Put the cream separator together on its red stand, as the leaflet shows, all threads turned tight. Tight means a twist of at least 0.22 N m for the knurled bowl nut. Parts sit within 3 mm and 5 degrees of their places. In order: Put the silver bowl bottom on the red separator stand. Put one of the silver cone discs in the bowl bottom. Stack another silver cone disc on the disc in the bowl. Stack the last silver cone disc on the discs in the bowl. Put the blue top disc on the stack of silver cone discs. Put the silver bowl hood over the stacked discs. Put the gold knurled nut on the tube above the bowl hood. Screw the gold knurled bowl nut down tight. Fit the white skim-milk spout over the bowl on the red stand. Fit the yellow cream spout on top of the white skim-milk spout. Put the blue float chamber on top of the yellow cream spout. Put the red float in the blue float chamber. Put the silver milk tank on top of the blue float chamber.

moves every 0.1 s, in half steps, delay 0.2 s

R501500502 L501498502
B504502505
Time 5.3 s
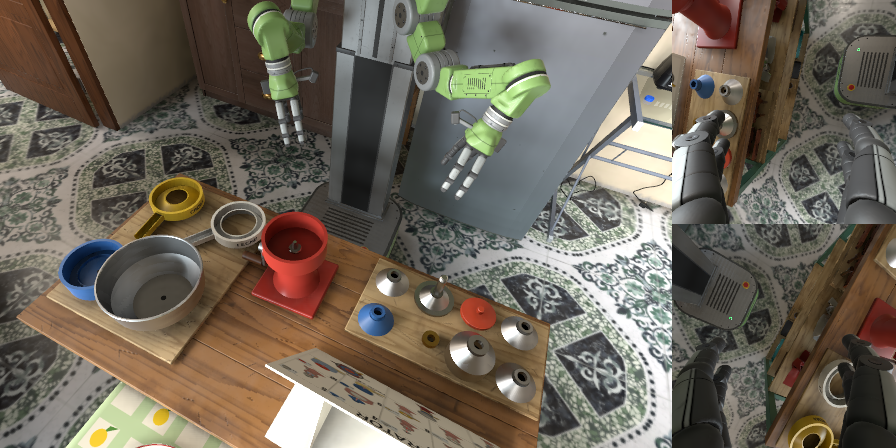C549 R480655466521596483508481402126t518426647i518574647m482574647r482426647e479625546 L579655424462591484524527593126t518574647i518426647m482426647r482574647e575628500

B513508519
B525515536
B535522552
B543527562
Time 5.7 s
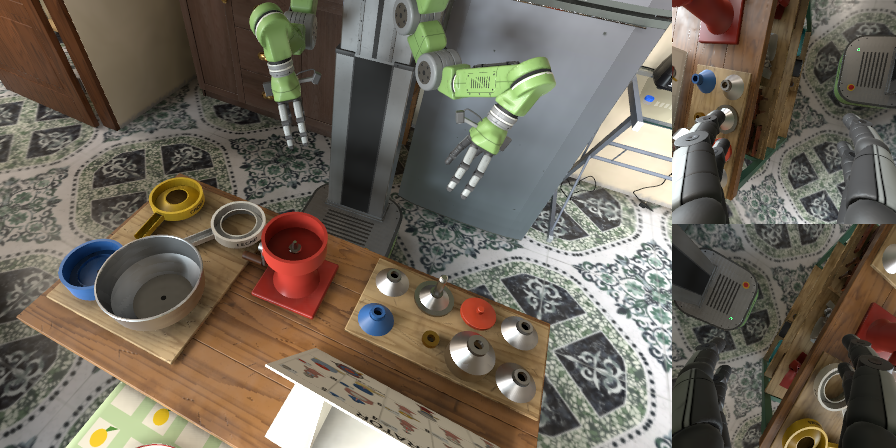C549 R483655462522596483512480403126t518426647i518574647m482574647r482426647e480625543 L583654424463591482521527594126t518574647i518426647m482426647r482574647e576627498

R503502489 B546529566
B544528564
B538525556
B529519543
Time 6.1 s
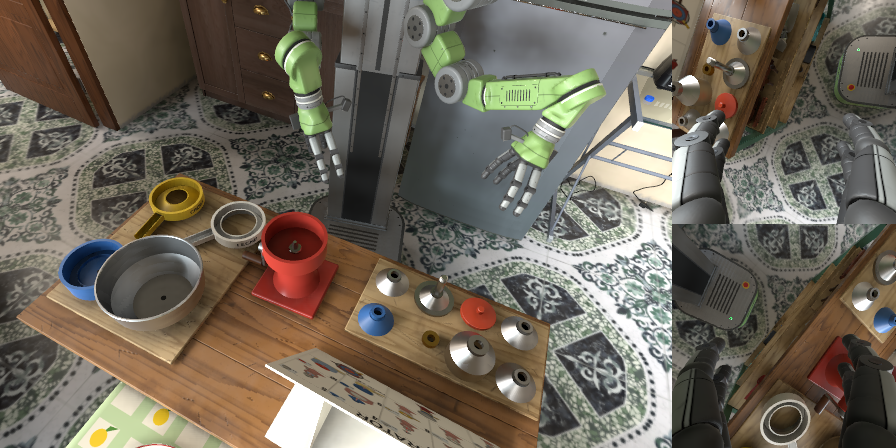C549 R504656431525596488529481406126t518426647i518574647m482574647r482426647e485625514 L609655411466591476503526596126t518574647i518426647m482426647r482574647e588628487

B517511526
L492494510
hold
hold
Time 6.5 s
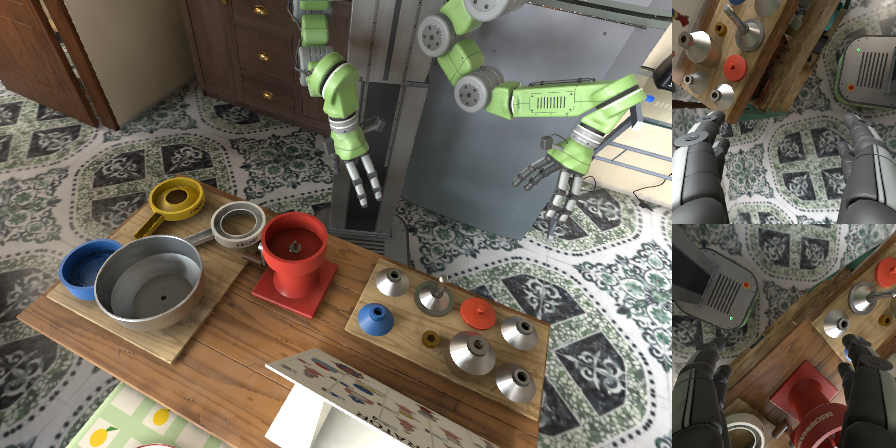C549 R521655416525596491539482410126t518426647i518574647m482574647r482426647e493625494 L627656408468591473492526596126t518574647i518426647m482426647r482574647e598627480

hold
hold
hold
hold
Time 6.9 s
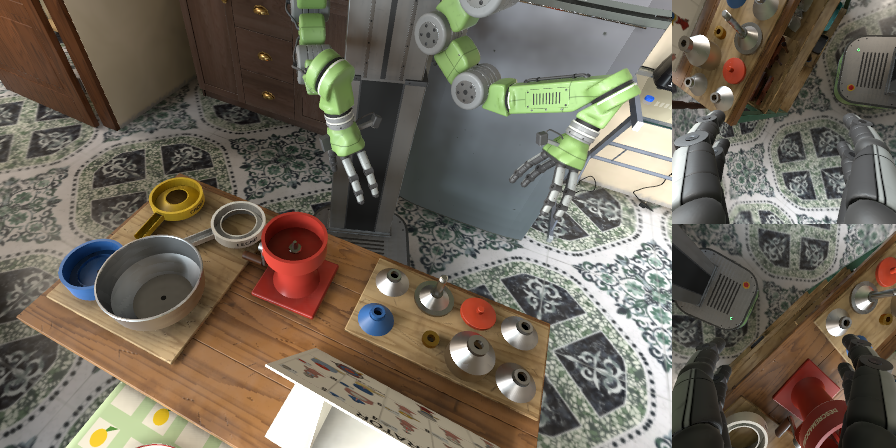C549 R519655418526596491539481410126t518426647i518574647m482574647r482426647e493625493 L625655410469591472493527596126t518574647i518426647m482426647r482574647e598628480

hold
hold
R484498492494500506500 L504484496496500496500t500498500i500502500m500502500r500498500
R468498472486500516500e502514488 L514472484494500494500t500493500i500507500m500507500r500493500
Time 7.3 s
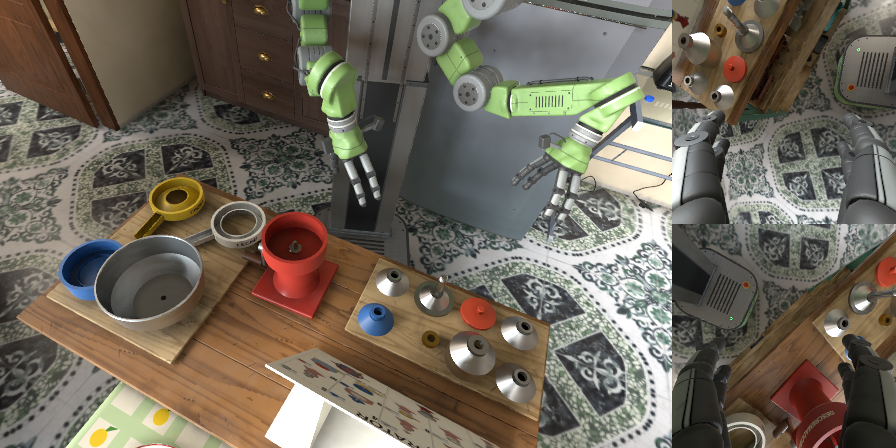C549 R520655417526596491539481410126t518426647i518574647m482574647r482426647e493625493 L626655409469591473493526596126t518574647i518426647m482426647r482574647e598628480

R448496450478500526500 L524456470490498492500t500488500i500512500m500512500r500488500
R431488435470498534500 L528442456486494490500t500489500i500511500m500511500r500489500
R413472421462498544500 L513430438486482492500t500492500i500511500m500511500r500489500
R401458413456498552500 L491430424490468500500t500494500i500511500m500511500r500489500
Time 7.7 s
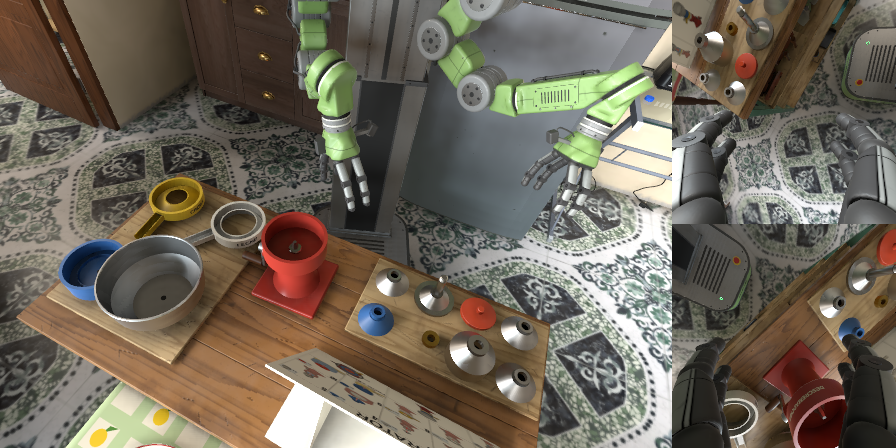C549 R511655409513597480542476413126t518426647i518574647m482574647r482426647e493627491 L630648404473591467493532594112t518564647i518436647m482436647r482564647e600627477

R399440415456498556500 L465444418494456510500t500495500i500511500m500511500r500489500
R401426419456498558500 L445464420496448518500t500495500i500511500m500511500r500489500
R407412427458496558500e502506486 L435482427496444522500t500493500i500511500m500511500r500489500e492500486
R413400435460496558500 L429492433496444524500t500492500i500511500m500511500r500489500
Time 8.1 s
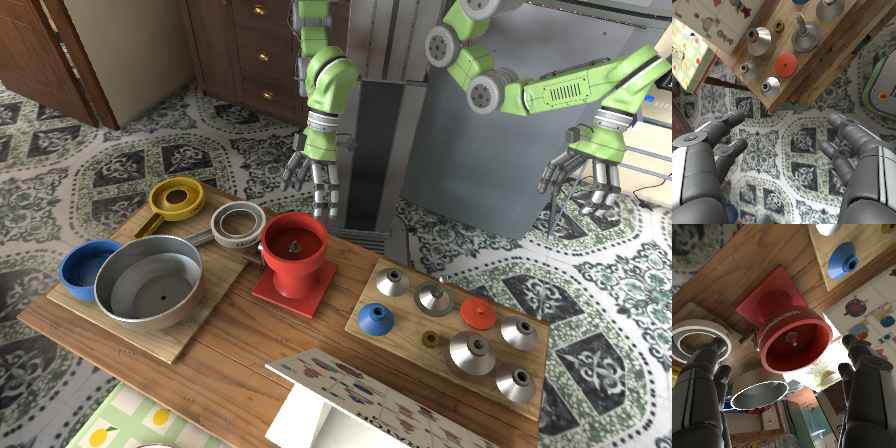C549 R490645390479585452554470422126t518426647i518574647m482574647r482426647e494630487 L627636387481588457469536588090t518555647i518449647m482449647r482551647e604623469

R420388443460498558500 L425502439496446524500t500491500i500511500m500511500r500489500
R424380451463498558500 L424512445496446524500t500491500i500511500m500511500r500489500
R430374461465500560500 L420524451496446524500t500491500i500505500m500505500r500495500
R434368471467500562500e498504486 L416532457494448526500t500491500i500505500m500505500r500495500
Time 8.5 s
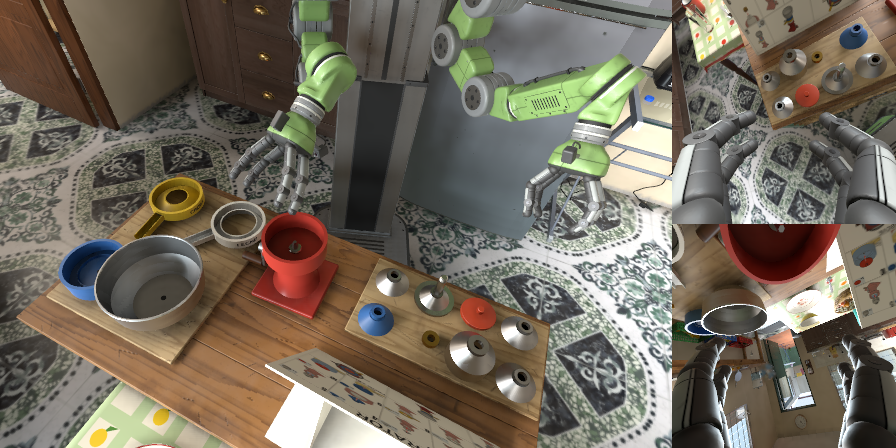C549 R471623376451554432568475431126t518426647i518574647m482574647r482426647e494631483 L612635372485585449432529567066t518545647i518463647m482463647r482537647e600624465

R442364480469502564500 L412542467492448524500t500497500i500502500m500502500r500498500
R446360490471502564500 L410550475492450524500t500494499i500513498m500513498r500487498
R454358498475504568500 L410552485488456522500t500497500i500501500m500501500r500499500
R462358504479506570500 L412554493486460520500t500498500i500499500m500499500r500501500
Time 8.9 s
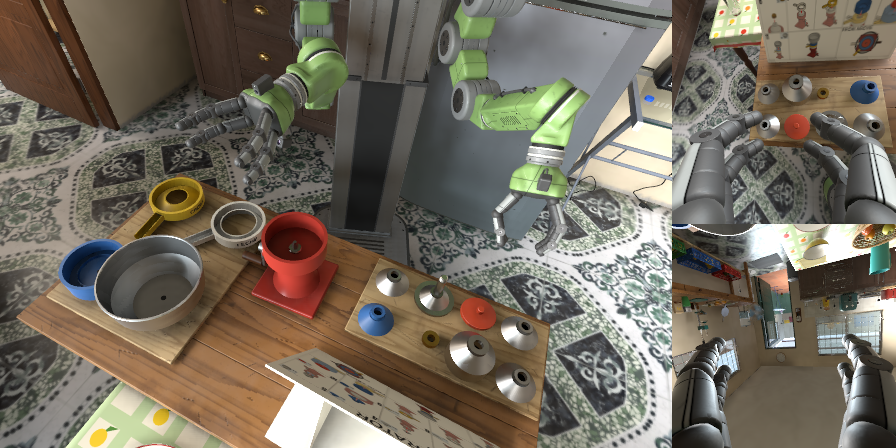C549 R457594369435512425575493434126t518426647i518574647m482574647r482426647e494632479 L594642363492581441408516535052t518537647i518468647m482468647r482532647e594628466

R476364510483506572500 L410552503484466518500t500497500
R486372514487506574500 L414552513482472516500i500498500m500498500r500502500
R498386514491506576500e486494492 L434554525486482512500
R508398512495508574500 L458552532494490508500
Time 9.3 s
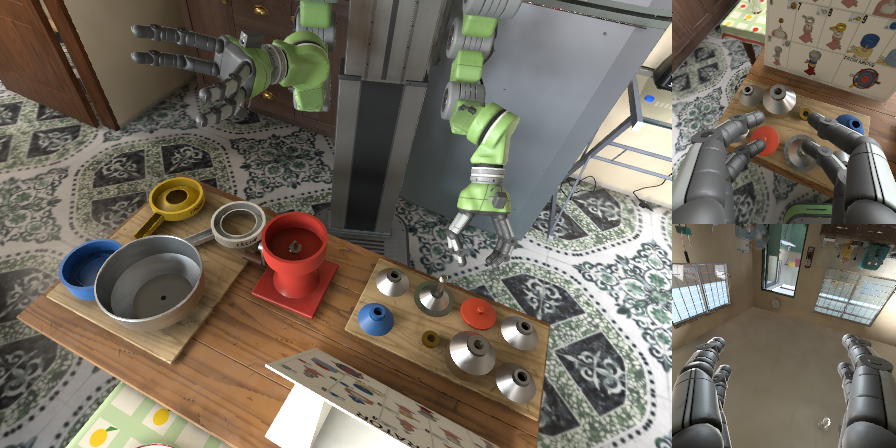C549 R450564370438469428569521431126t518426647i518574647m482574647r482426647e492632474 L576653361499574433400505507046t518532647i518470647m482470647r482530647e589634473

R518414508501508574500 L482542532500496504500
R524430502507508574500 L498530524504500500500
R528450496513510574500 L504514512e500520502
R528466492517510570500 Le498524496
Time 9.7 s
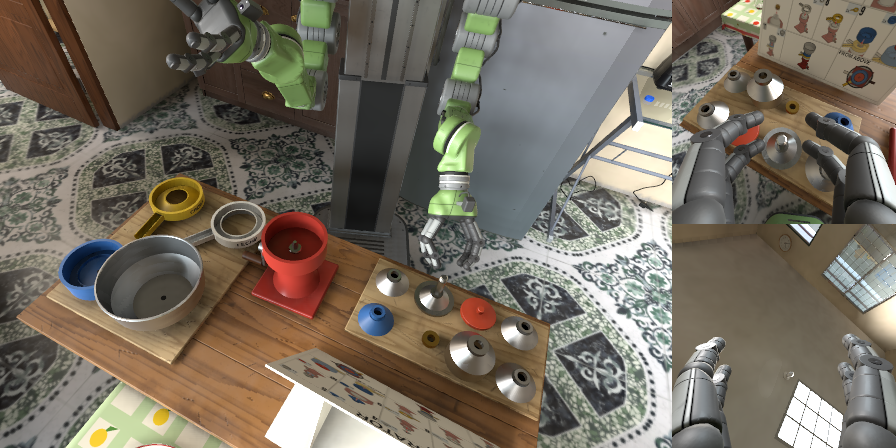C549 R453543371459440431545552427126t518426647i518574647m482574647r482426647e489630473 L568663367500571430400500499045t518531647i518469647m482469647r482530647e589638482

R522484490519508560500
R516494490516508552500e494462514
R512506486518508548500e490488496 L500500502
R506520478526510552500e486494490
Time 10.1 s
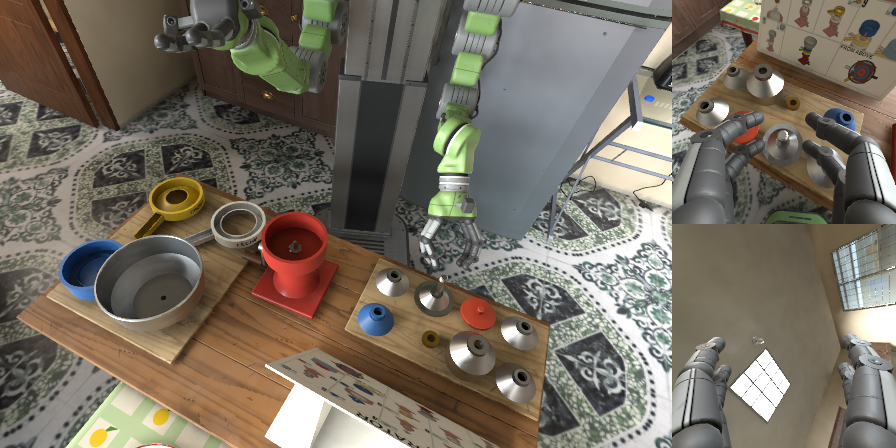C549 R458537369484435426509574433126t518426647i518574647m482574647r482426647e487620477 L568664367500572431400500500045t518531647i518469647m482469647r482530647e589641482

R496536474534514558500e484494490
R482552474540516558500e482498490
R470562478544518556500e478500490
R456574484546518554500e476508484 Le500494502
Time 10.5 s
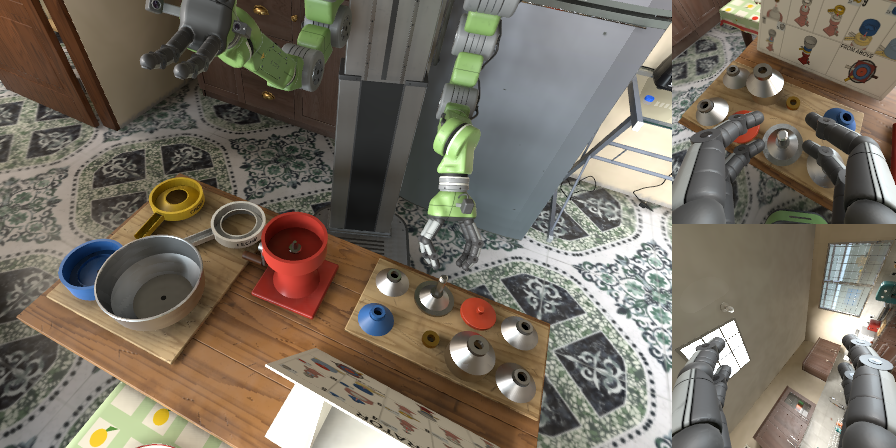C549 R459543363500449414473582451126t518426647i518574647m482574647r482426647e485618476 L568664367500572431400500500045t518531647i518469647m482469647r482530647e589641482

R444580492550520550500e474512482 Le500488502
R428588503554522546500e472514482 Le500490502
R416594515556524542500e474504490
R406594529556524538500e476500494 Le500496500
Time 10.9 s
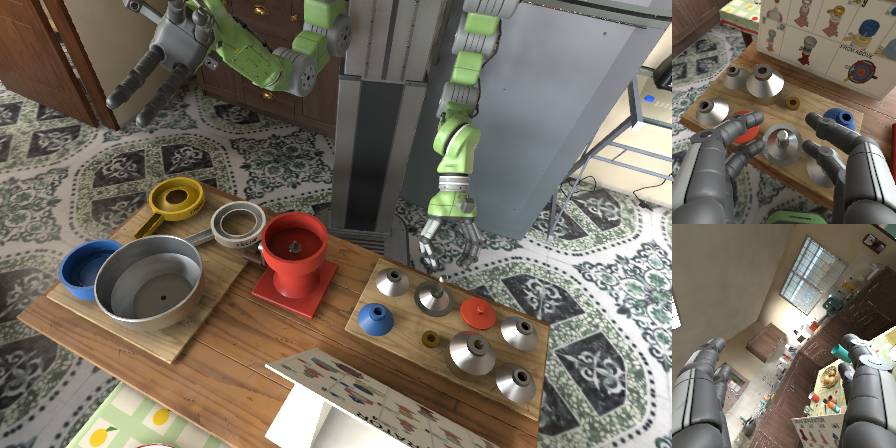C549 R449560359500482402437576486126t518426647i518574647m482574647r482426647e480620473 L568664367500572431400500500045t518531647i518469647m482469647r482530647e589640482

R402594541556526534500e478496496
R402590557556526528500e482492500
R405586567556526524500
R409580579556526520500e486492502
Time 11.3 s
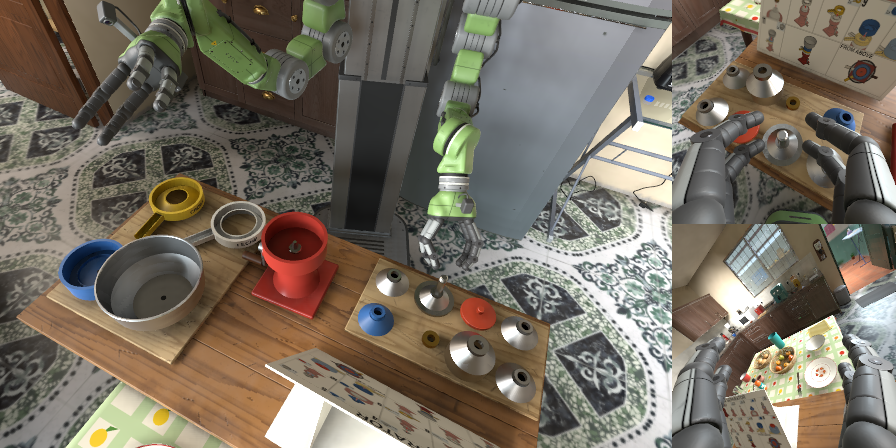C549 R428582366482520404420554526126t518426647i518574647m482574647r482426647e475621472 L568664367500572431400500500045t518531647i518469647m482469647r482530647e589640482

R411576589554526516500
R417568599552526512500
R425562603550526510500
R441552595546522508500
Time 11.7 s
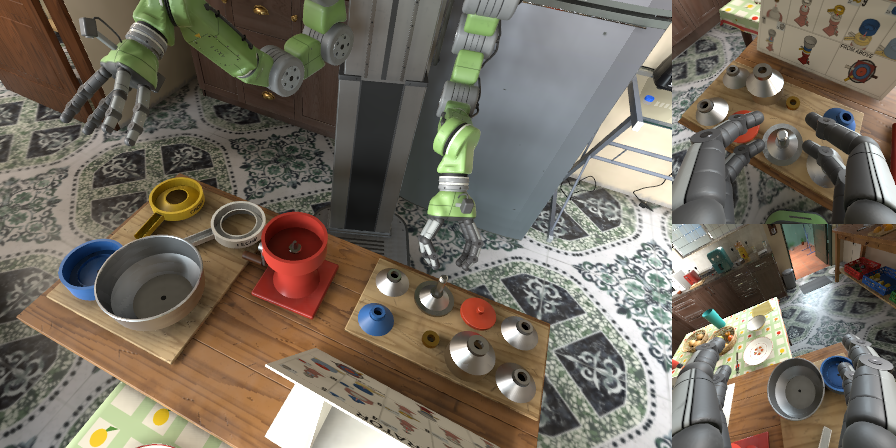C549 R407600384461551423423527557126t518426647i518574647m482574647r482426647e471620473 L568664367500572431400500500045t518531647i518469647m482469647r482530647e589640482

R457538580536518506500
R473526560526514502500
R484516538516510502500
R494506518508504500500
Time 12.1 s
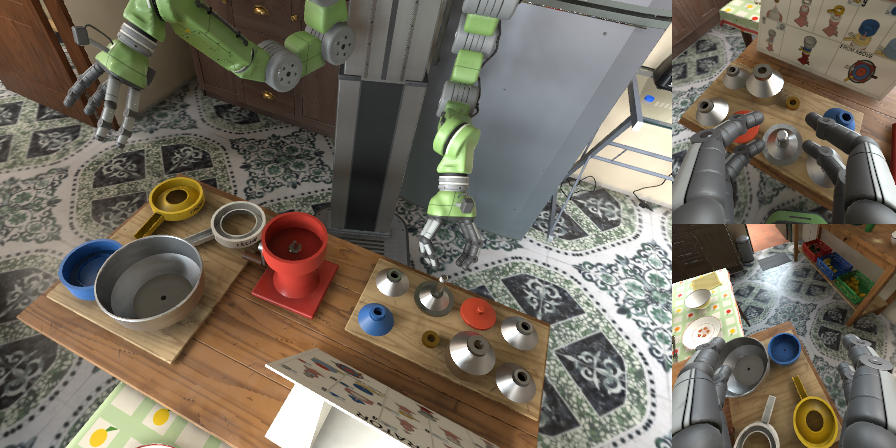C549 R394611403448568448432504573126t518426647i518574647m482574647r482426647e470618475 L568664367500572431400500500045t518531647i518469647m482469647r482530647e589640482

hold
hold
hold
hold
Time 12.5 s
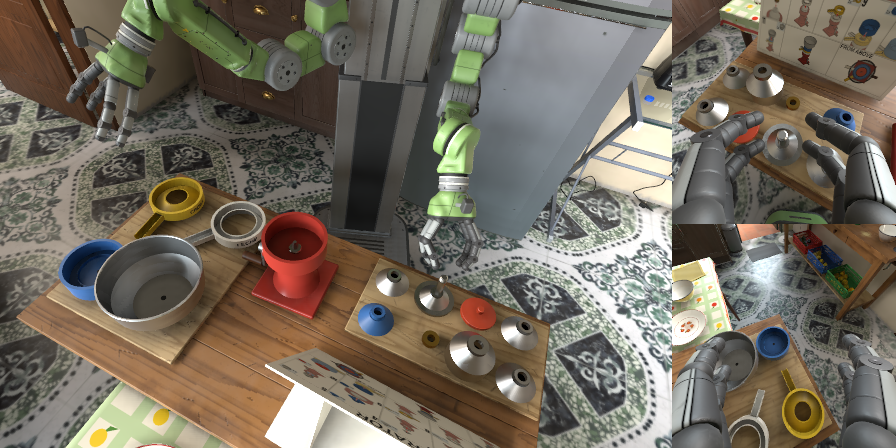C549 R392612407447571453434500575126t518426647i518574647m482574647r482426647e470617476 L568664367500572431400500500045t518531647i518469647m482469647r482530647e589640482

hold
R504496504 L504498504
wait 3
L502518494
L502536488500498502500
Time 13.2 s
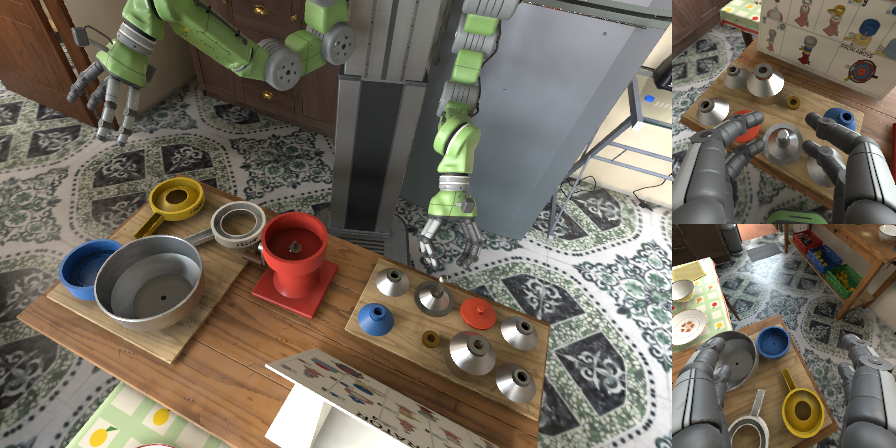C549 R393612407447571453434500575126t518426647i518574647m482574647r482426647e470617476 L568664368500572431400500500045t518531647i518469647m482469647r482530647e589640482

L504546484
L502544486
L502542486498500500500
L502538490
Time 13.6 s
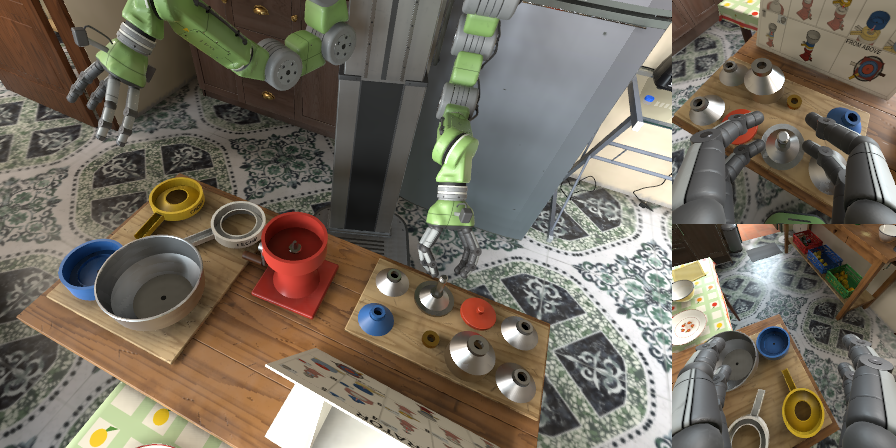C549 R393612407447571453434500575126t518426647i518574647m482574647r482426647e470617476 L569670365500572431400500499045t518531647i518469647m482469647r482530647e589641481

L502522494
hold
hold
hold
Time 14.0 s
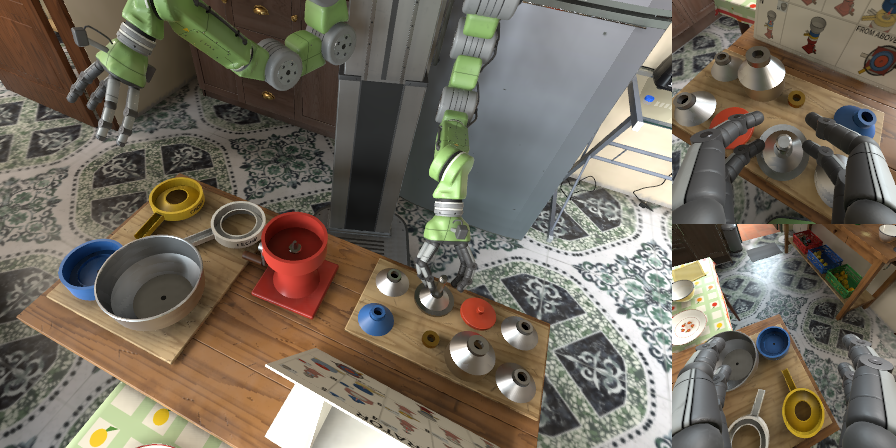C549 R393612407447571453434500575126t518426647i518574647m482574647r482426647e470617476 L569678363501572431400500499045t518531647i518469647m482469647r482530647e589643480

Lm500506502r500494502
hold
Lm500507501r500493501
Lm500510499r500490499
Lm500510499r500490499
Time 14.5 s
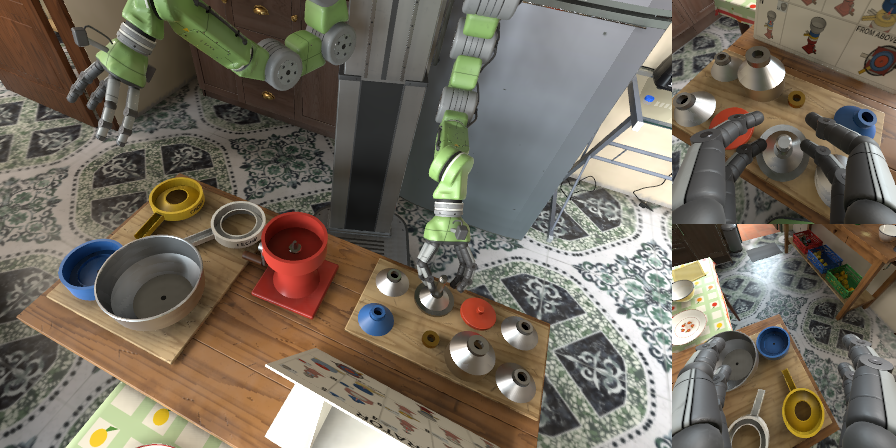C549 R393612407447571453434500575126t518426647i518574647m482574647r482426647e470617476 L569678363500572430400500499045t518531647i518469647m482473648r482527648e589643480

Lm500510499r500490499
Lm500508499r500492499
Lm500506499r500494499
Lm500509498r500491498
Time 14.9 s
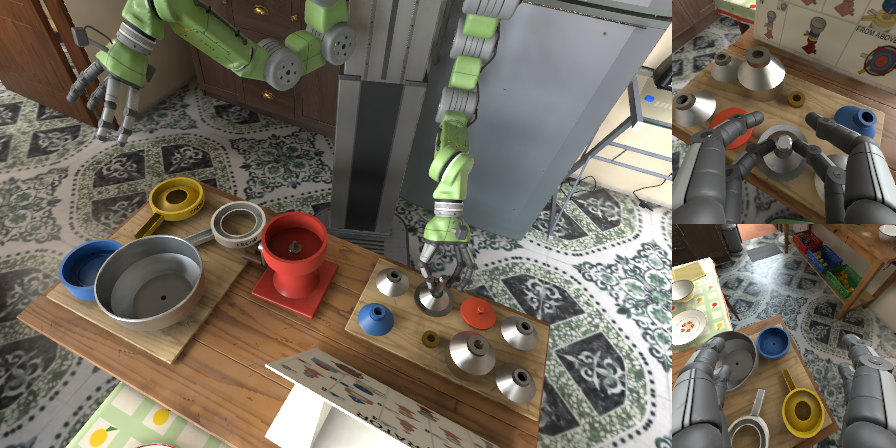C549 R393612407447571453434500575126t518426647i518574647m482574647r482426647e470617476 L569678363500572430400500499045t518531647i518469647m482484648r482516648e589643480

Lm500512496r500488496
Lm500513495r500487495
Lm500513495r500487495
L502496502
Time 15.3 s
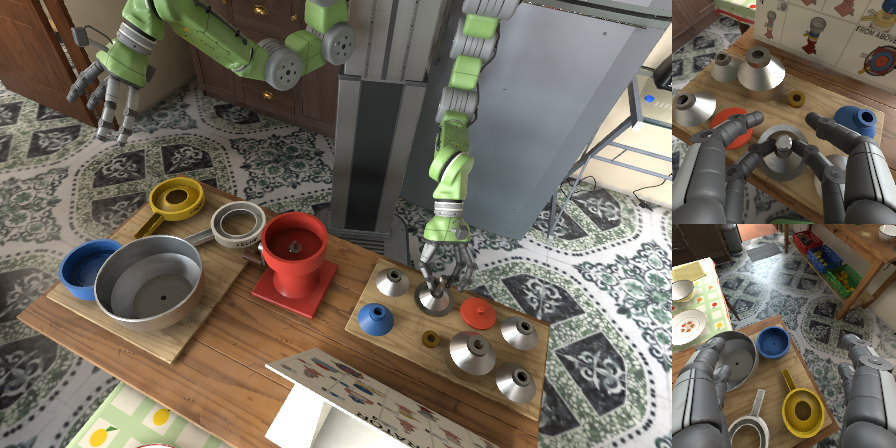C549 R393612407447571453434500575126t518426647i518574647m482574647r482426647e470617476 L569678363500572430400500499045t518531647i518469647m482485648r482515648e589643480

L500480502m500513495r500487495
L496460502
L480434504500504500500
L460418508500506500500
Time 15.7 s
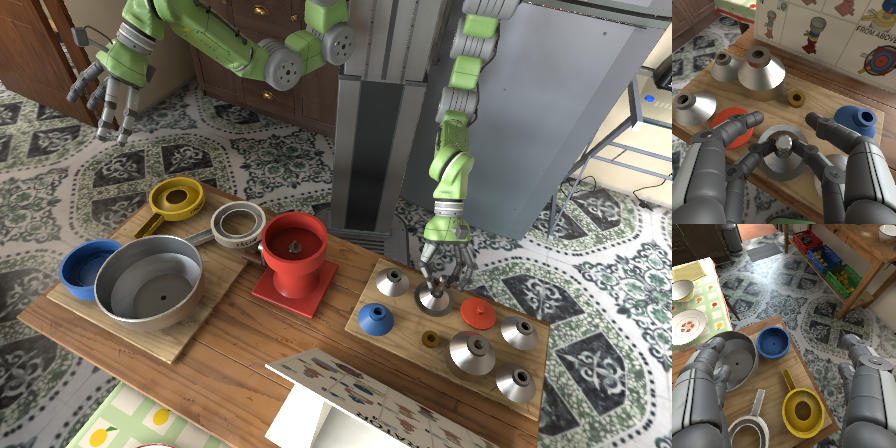C549 R393612407447571453434500575126t518426647i518574647m482574647r482426647e470617476 L569677363501572431400500499045t518531647i518469647m482485648r482514648e589642480

L442410510500508500500
L434410511500508500500
R502498502 L426416513500508500500
L422420513500508500500
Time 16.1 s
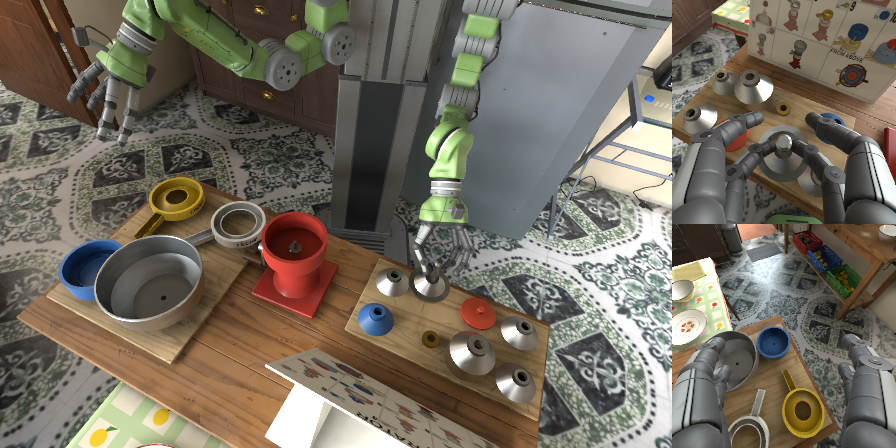C549 R393612407447571453434500575126t518426647i518574647m482574647r482426647e470617476 L561662364498572430400500503045t518531647i518469647m482485648r482514648e587639477

L418424513500510502500
L416428513500510502500
L412436515500508500500
L406444515500508500500
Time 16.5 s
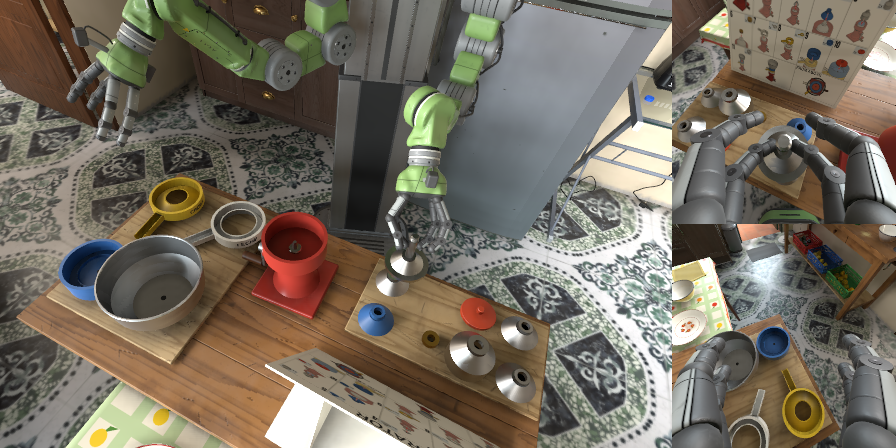C549 R393612407447571453434500575126t518426647i518574647m482574647r482426647e470617476 L544645366494572430400500509045t518531647i518469647m482485648r482514648e582633471

L402452517500510502500
L400460517500510502500
L398470517500508500500
L396480517500508500500
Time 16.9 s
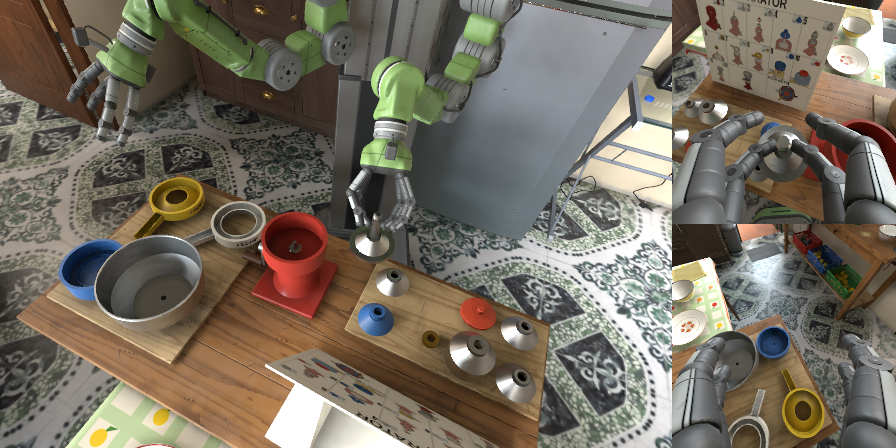C549 R393612407447571453434500575126t518426647i518574647m482574647r482426647e470617476 L524633369490572431401500515045t518531647i518469647m482485648r482514648e572627464

L394494519500510502500
L396504517500510502500
L414512515500508502500
L436514513500506502500
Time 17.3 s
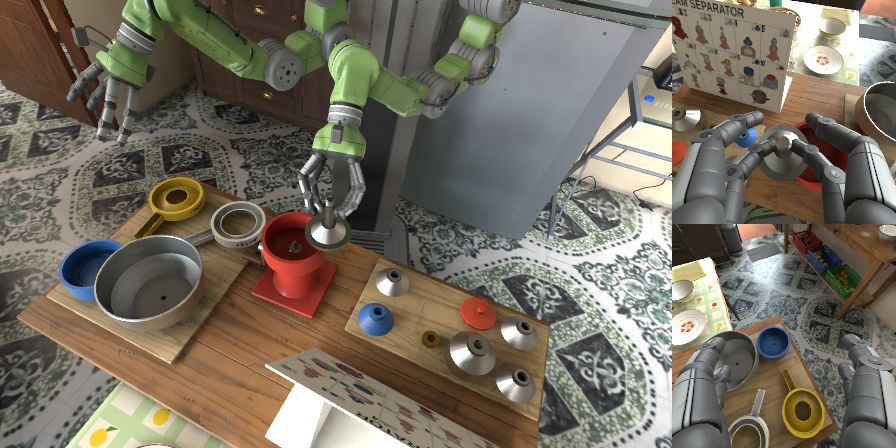C549 R393612407447571453434500575126t518426647i518574647m482574647r482426647e470617476 L501630372486572432402500521045t518531647i518469647m482485648r482514648e560621460

L466510508
hold
hold
hold
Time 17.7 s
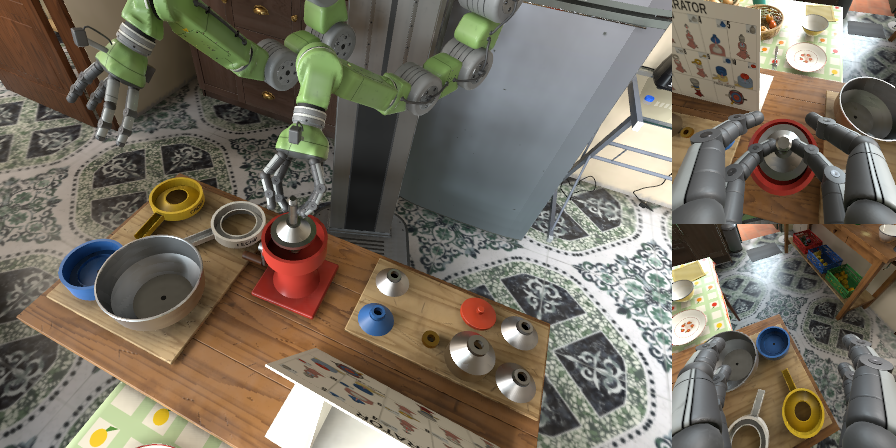C549 R393612407447571453434500575126t518426647i518574647m482574647r482426647e471617476 L486633374483572433403500525045t518531647i518469647m482485648r482514648e553618459

hold
hold
L504516504
L504536504
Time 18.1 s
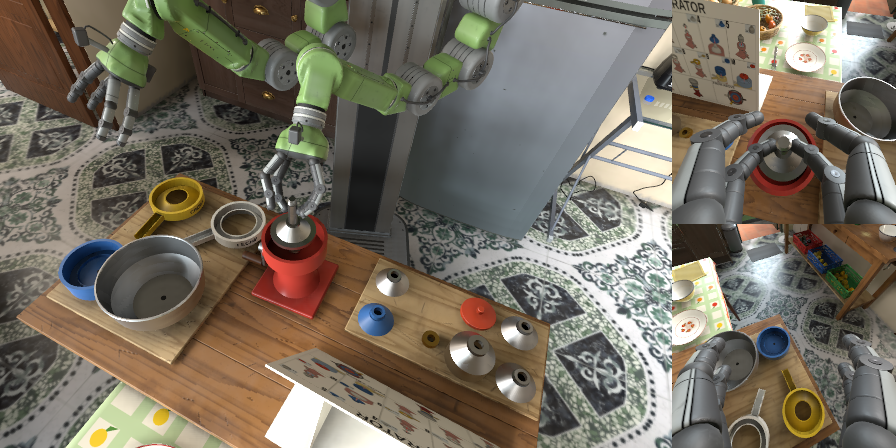C549 R393612407447571453434500575126t518426647i518574647m482574647r482426647e471617476 L486633374482572433403500525045t518531647i518469647m482485648r482514648e553619459

L506544504
L504540504500504500500
L504526504500514500500
L504514504500524500500
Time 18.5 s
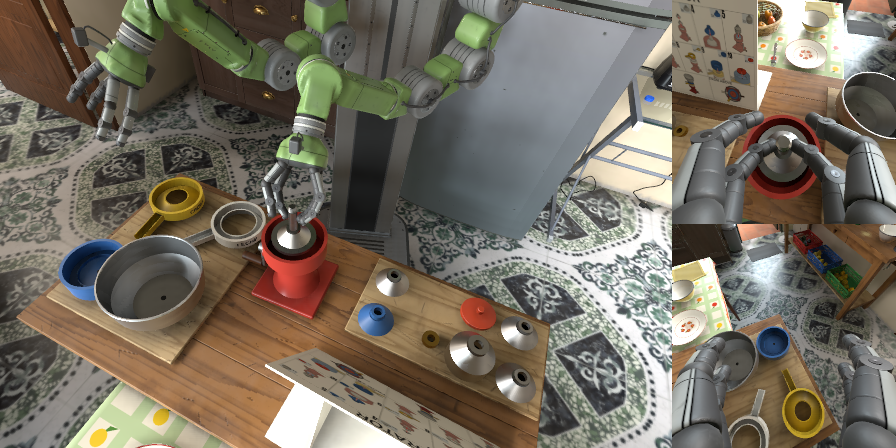C549 R393612407447571453434500575126t518426647i518574647m482574647r482426647e470617476 L486639374482572433403500525045t518531647i518469647m482485648r482514648e555621460

L504502502500532500500
Re498498498 L502502502502536500500e520516494
L502502502502538500500
L502502502500538500500
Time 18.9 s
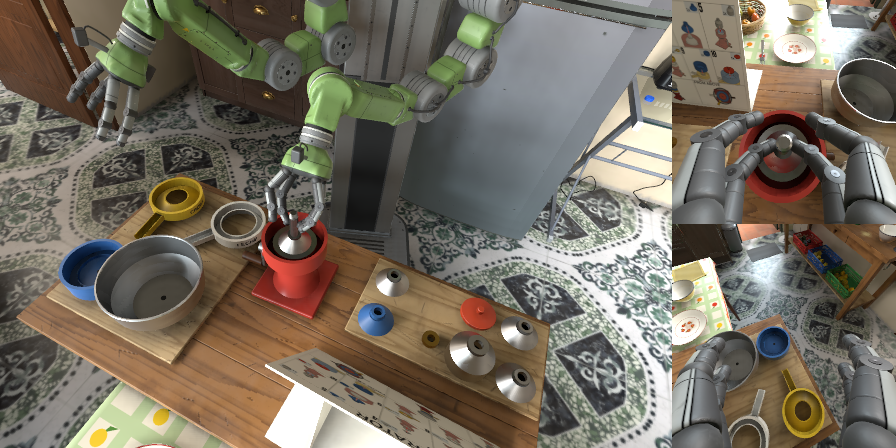C549 R393612407447571453434500575126t518426647i518574647m482574647r482426647e470617476 L486643374472572436408500540045t518531647i518469647m482485648r482514648e559625461

L502502500500536500500
L502502502500536500500
L504502502500538500500
L504500502500538500500
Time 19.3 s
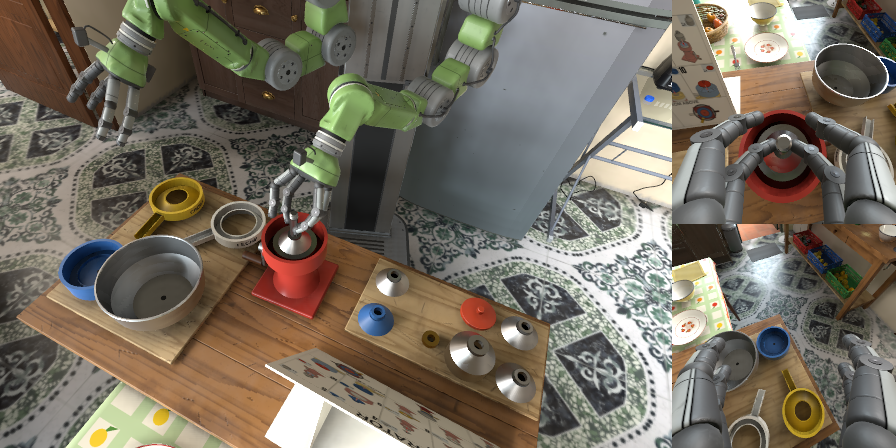C549 R393612407447571453434500575126t518426647i518574647m482574647r482426647e470617476 L485643374456572446423500563045t518531647i518469647m482485648r482514648e563627459

L502494502500536502500
L502494502500536502500
L502496502500536500500
L502496502500536500500
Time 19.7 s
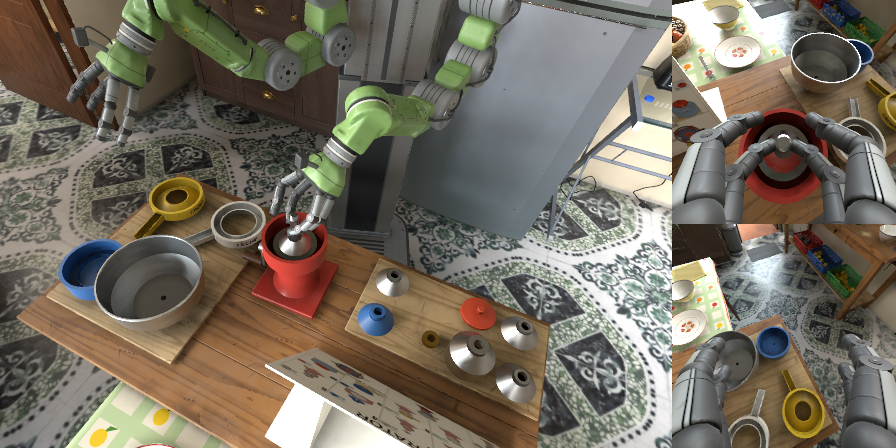C549 R393612407447571453434500575126t518426647i518574647m482574647r482426647e470617476 L485644375443572460443500582045t518531647i518469647m482485648r482514648e566627456

L502498502500532500500
L504500502500524500500
L504508502500506500500
L504514502500490500500
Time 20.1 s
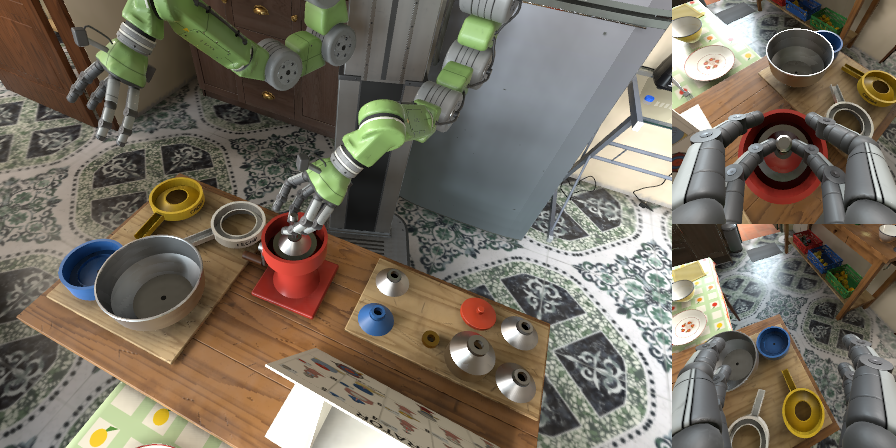C549 R393612407447571453434500575126t518426647i518574647m482574647r482426647e470617476 L485644375435572476465500594045t518531647i518469647m482486648r482515648e566625451

L504512504500488500500
hold
hold
hold
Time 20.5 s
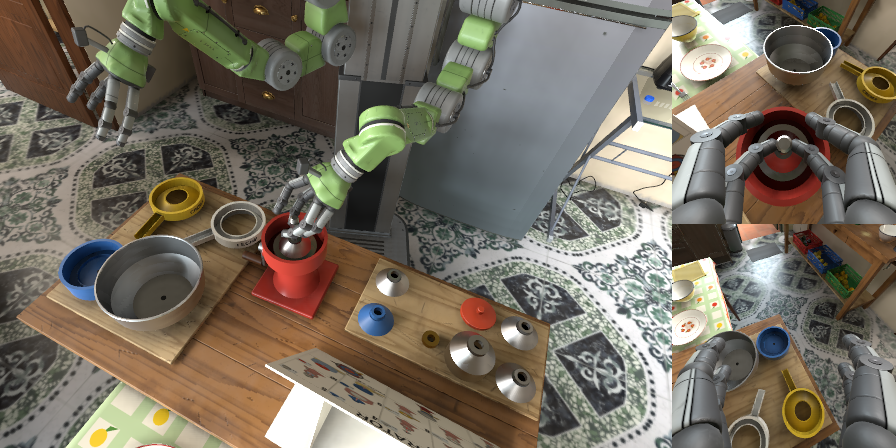C549 R393612407447571453434500575126t518426647i518574647m482574647r482426647e470617476 L485646375435572475464500593045t518531647i518469647m482486648r482515648e567626452

L502500502m500502499r500498499
Lm500500501r500499500
Lt500501500i500499500m500499500r500501500
Lt500502500i500498500m500499500r500501500
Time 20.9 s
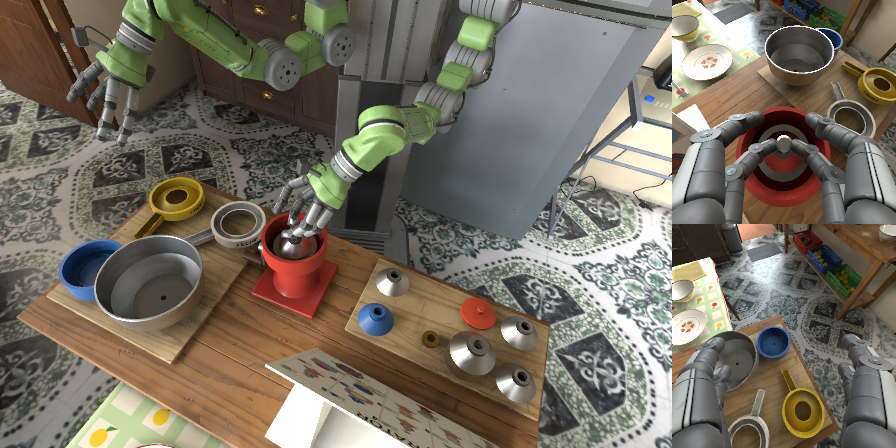C549 R393612407447571453434500575126t518426647i518574647m482574647r482426647e470617476 L485646375435572475464500593045t518531647i518469647m482485648r482515648e567626452

Lt500503500i500497500m500498499r500502500
Lt500504500i500496500m500498499r500503499
Lt500506500i500493500m500490499r500509499
Lt500504500i500496500m500486499r500513499
Lt500501500i500499500m500486499r500514499
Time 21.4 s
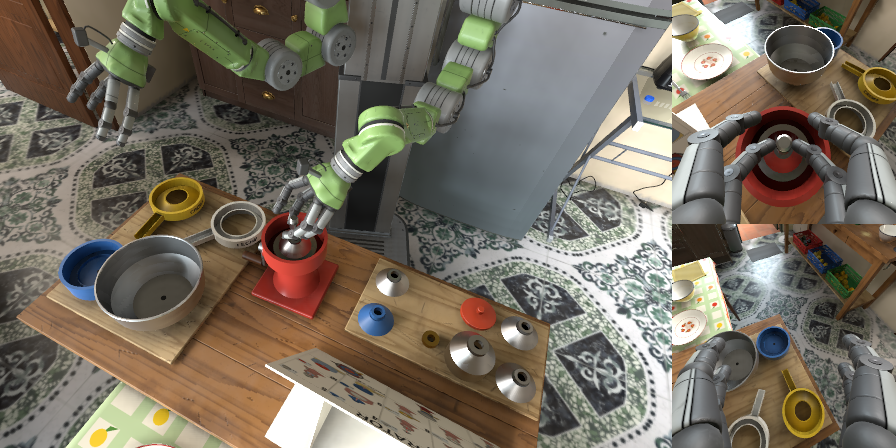C549 R393612407447571453434500575126t518426647i518574647m482574647r482426647e470617476 L485647375435572475464500593053t518535647i518466647m482482647r482518648e567626452

Lt500497500i500502500
Lt500496500i500504500m500496500
Lt500496500r500501500
L502486502t500498500
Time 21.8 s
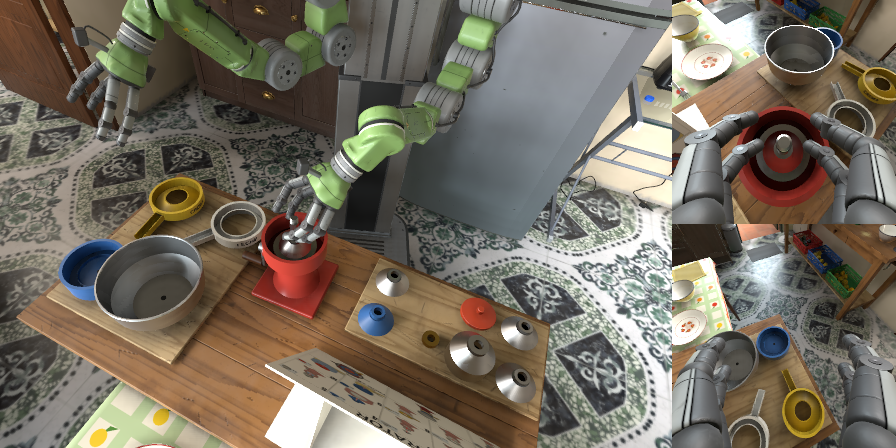C549 R393612407447571453434500575126t518426647i518574647m482574647r482426647e470617476 L485647375435572475464500593056t518536647i518464647m482468646r482533647e567626452

L502462502
L518458508500494500500
L548478520500482500500
L576508527500472498500
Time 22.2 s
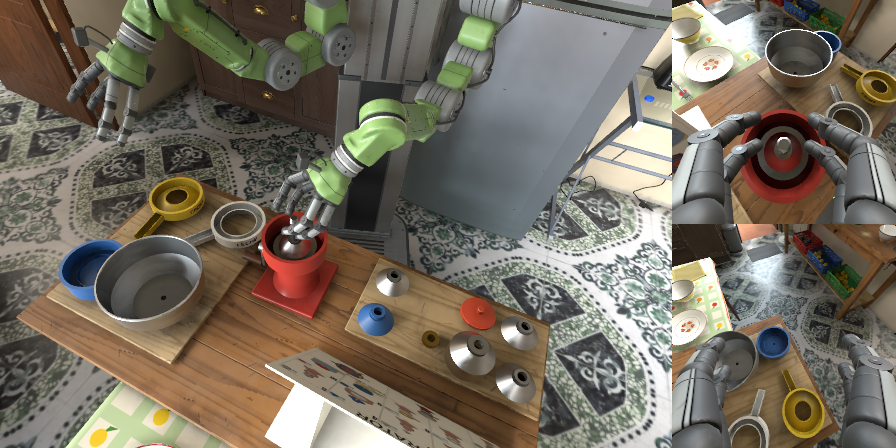C549 R393612407447571453434500575126t518426647i518574647m482574647r482426647e470617476 L485642375436572475463500593050t518533647i518467647m482467647r482533647e566624451

L594526531500468498500
L600538531502464500500
L600546527502464500500
L598552521502464498500
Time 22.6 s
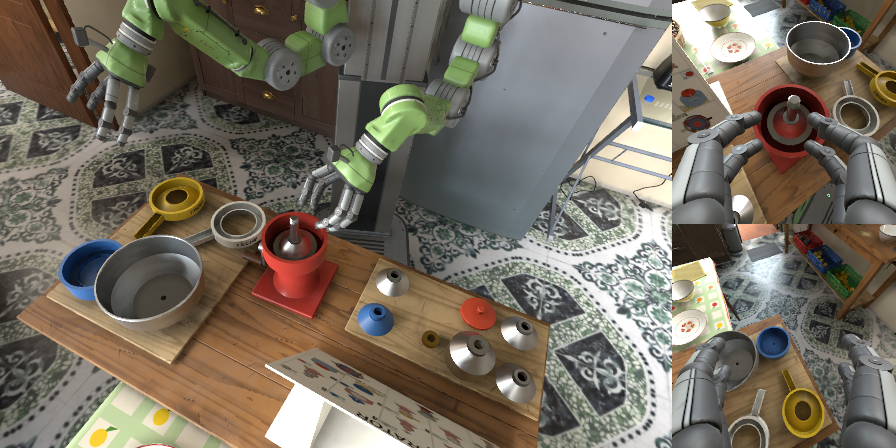C549 R393612407447571453434500575126t518426647i518574647m482574647r482426647e470617476 L501644380442573462445500584050t518533647i518467647m482467647r482533647e574629462

L598554515500462498500
L596558511500462498500
L594564505502464498500
L588568495502464498500
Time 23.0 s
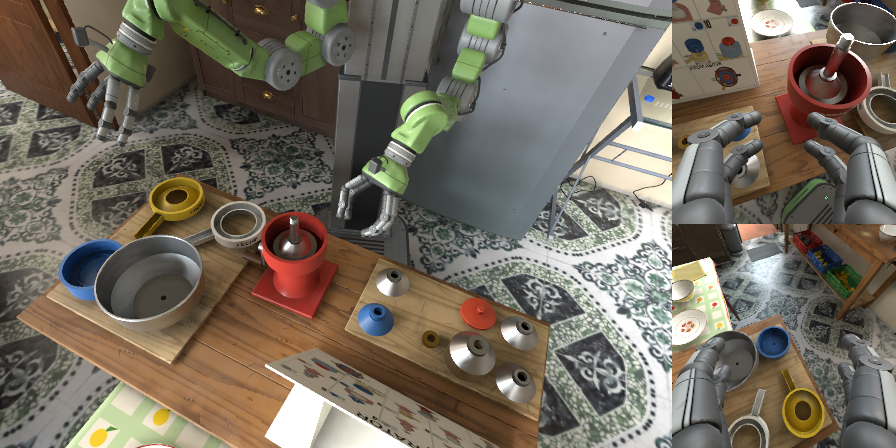C549 R393612407447571453434500575126t518426647i518574647m482574647r482426647e470617476 L522655384455573449425500566050t518533647i518467647m482467647r482533647e585635477

L582572483500462498500
L568568473500466498500
L548560470500472498500
L528540476500480500500
